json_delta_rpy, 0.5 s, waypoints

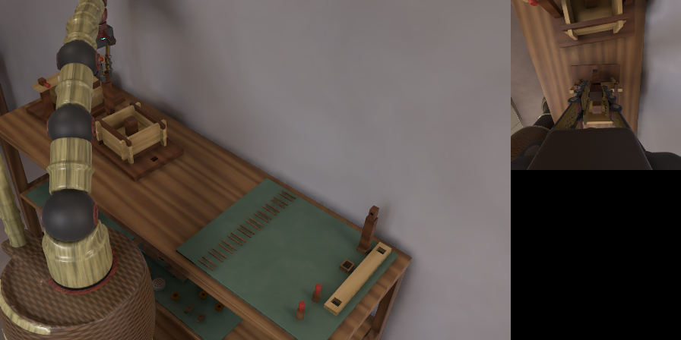R 606 602 1066, 0 0 -100, 100 -7 0, 24. Base. Camera -433 -887 2161, 60 45 -66, 63 -77 5

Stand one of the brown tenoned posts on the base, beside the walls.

{"arm": {"position": {"x": -0.5, "y": 2.5, "z": -44.2}, "rotation": {"roll": 0.3, "pitch": -0.1, "yaw": 0.0}, "grip": 0.12}, "base": {"forward": 0.0, "left": 0.2, "turn_left": 0.0}}
